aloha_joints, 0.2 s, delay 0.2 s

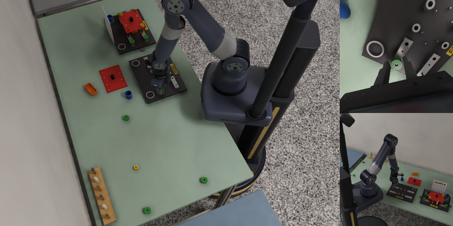R joints -2 45 118 0 17 18, 366 9 863, 0 0 -100, -28 -96 0, 33. Torso joints 585. Base. Camera 214 857 2134, 6 -49 -87, -99 -12 -1
[-0.029, 0.789, 2.060, -0.008, 0.290, 0.316, 0.30, 0.585, 0.000, 0.000, 0.000]

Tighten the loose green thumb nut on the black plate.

[-0.027, 0.790, 2.061, -0.010, 0.288, 0.323, 0.13, 0.585, 0.000, 0.000, 0.000]
